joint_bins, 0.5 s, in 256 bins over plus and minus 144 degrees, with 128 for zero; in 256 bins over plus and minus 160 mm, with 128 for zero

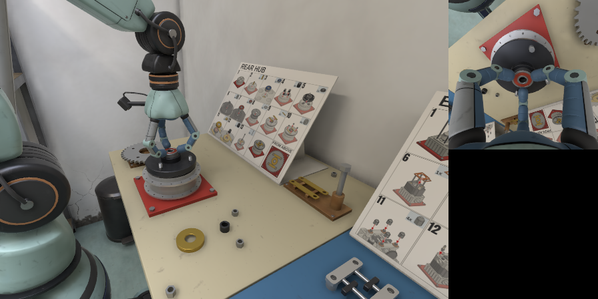R joints -8 -25 133 -2 60 -19, 233 32 101, -1 0 -100, 88 47 -1, 31, tips 0 -24 133, 20 11 133, -20 12 132. Torso joints 126. Base. Camera 66 -462 345, 49 76 -42, 84 -54 1

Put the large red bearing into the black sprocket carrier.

128 128 129 128 127 128 28 128 126 129 131 130 130 125 130 130 128 128 128 128
